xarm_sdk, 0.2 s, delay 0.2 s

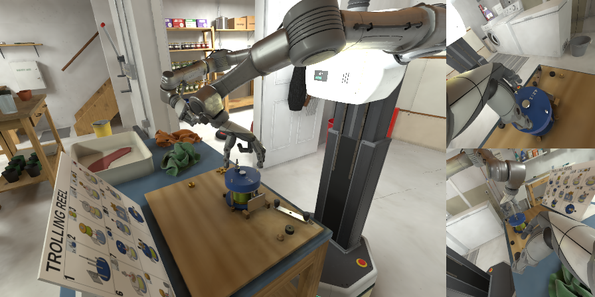R 537 -292 212, -71 41 -57, 50 87 0, 21, tips 15 24 122, 17 77 124, 7 47 80, -11 43 71. L 541 44 156, 5 17 -98, 88 -47 -4, 91, tips 10 3 134, 25 -105 136, 7 -102 135, -11 -43 71. Base. Camera 852 558 498, -39 -82 -43, -89 45 -4
right.set_servo_cartesian([537.4, -292.4, 211.5, 179.8, -55.0, 150.2])
right.set_gripper_position(175)
right.move_thumb(15.4, 24.5, 122.0)
right.move_index(16.9, 77.1, 123.8)
right.move_middle(6.7, 47.1, 79.9)
right.move_ring(-10.9, 43.3, 71.3)
left.set_servo_cartesian([541.1, 44.3, 156.4, -178.0, -10.1, 61.6])
left.set_gripper_position(744)
left.move_thumb(9.8, 3.1, 134.0)
left.move_index(25.3, -105.3, 135.7)
left.move_middle(6.6, -102.4, 135.2)
left.move_ring(-10.7, -43.4, 71.2)
base.move(0.0, 0.0, 0.0)

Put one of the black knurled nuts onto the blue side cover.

right.set_servo_cartesian([537.3, -291.8, 211.7, 179.9, -55.0, 150.2])
right.move_thumb(15.9, 24.3, 122.1)
right.move_index(17.0, 77.4, 123.8)
right.move_middle(6.7, 47.1, 80.0)
right.move_ring(-10.9, 43.9, 71.2)
left.set_servo_cartesian([529.2, 102.3, 154.6, -178.7, -6.4, 64.0])
left.set_gripper_position(487)
left.move_thumb(12.8, -14.2, 133.7)
left.move_index(25.2, -87.7, 135.4)
left.move_middle(6.5, -85.0, 135.2)
left.move_ring(-10.7, -43.5, 70.7)
